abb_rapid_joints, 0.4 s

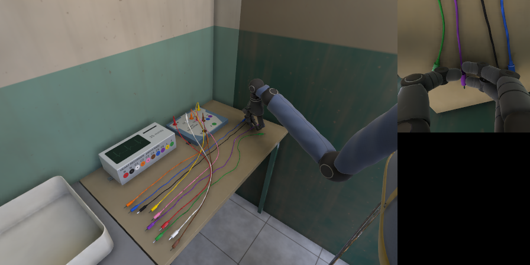R joints 15 9 28 93 -16 -110 16, 677 -582 17, -6 -8 -99, 86 -51 -1, 3, tips 0 -15 158, 15 6 160, -15 14 160. Torso joints 931. Base. Camera 309 452 778, 48 -64 -60, -81 -59 -2
MoveAbsJ [14.6,8.6,28.0,92.5,-15.6,-110.4,16.1], vmax, fine, tool0;
g_MoveTo 2.6;
Set_thumb [0.0,-15.0,158.0];
Set_index [15.2,5.7,160.2];
Set_middle [-15.2,14.5,159.9];
Set_torso [930.8];
Set_base [0.0,0.0,0.0];

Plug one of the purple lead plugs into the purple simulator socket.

MoveAbsJ [8.8,13.1,20.4,103.7,-17.0,-105.6,21.2], vmax, fine, tool0;
g_MoveTo 0.1;
Set_thumb [0.0,-7.4,154.6];
Set_index [15.2,-0.8,156.9];
Set_middle [-15.2,7.7,157.1];
Set_base [-0.1,0.2,0.0];
